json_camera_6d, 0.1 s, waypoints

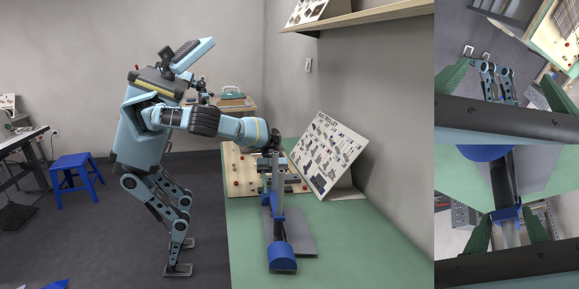R 205 168 813, -2 92 -38, 99 -3 -11, 47. L -73 -255 1691, 27 95 -17, 27 -25 -93, 110. Base. Camera 1403, -7 -91 -40
{"right": {"position": [0.205, 0.168, 0.813], "rotation": [0.112, 0.380, 0.918, 0.994, -0.027, -0.110], "gripper": 0.047}, "left": {"position": [-0.073, -0.255, 1.691], "rotation": [0.925, -0.202, 0.322, 0.270, -0.248, -0.930], "gripper": 0.110}, "base": [0.000, 0.000, 0.000]}

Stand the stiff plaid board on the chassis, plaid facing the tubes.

{"right": {"position": [0.205, 0.162, 0.815], "rotation": [0.115, 0.379, 0.918, 0.993, -0.031, -0.112], "gripper": 0.047}, "left": {"position": [-0.069, -0.254, 1.690], "rotation": [0.919, -0.186, 0.347, 0.297, -0.249, -0.922], "gripper": 0.110}, "base": [0.000, 0.000, 0.000]}
